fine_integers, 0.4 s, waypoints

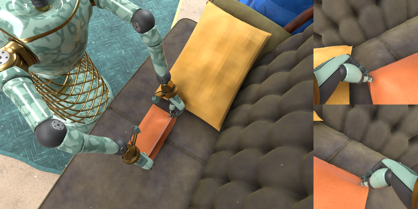R 523 -145 446, -1 29 -96, 98 -19 -7, 0, tips 9 38 104, 14 43 105, 5 38 53. L 521 72 447, 0 -30 -95, -97 -22 7, 0, tips 12 -36 105, 13 -47 106, 5 -38 52. Camera 539 -311 1317, -11 41 -91, 86 49 12
52252,-14503,44623,-22440,-18238,-2631,0,937,3781,10415,1441,4299,10548,540,3780,5283,52060,7171,44698,22640,-18004,2757,0,1233,-3560,10540,1338,-4660,10635,516,-3807,5240

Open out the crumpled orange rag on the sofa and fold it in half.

53170,-14591,43386,-22491,-17916,-2545,7,1896,7655,7745,2311,379,7525,541,3782,5275,52742,7077,43467,22655,-17808,2567,0,1883,-7872,7678,2371,-396,7426,516,-3807,5228
